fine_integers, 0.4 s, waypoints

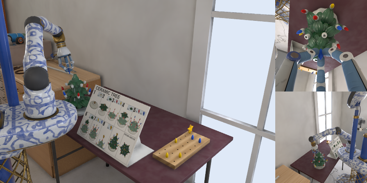R 273 477 1019, 16 -30 -94, 94 33 5, 9, tips 0 -13 146, 10 6 146, -11 6 146. Base. Camera 35 -1186 1514, 38 85 -37, 92 -40 1
27332,47738,101870,16474,22978,-2171,866,0,-1306,14587,1028,564,14596,-1084,562,14599,0,0,0

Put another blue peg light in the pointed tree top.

26742,49099,98715,16424,22868,-2168,0,0,-573,14277,24,58,14013,-173,-25,14096,0,13,1
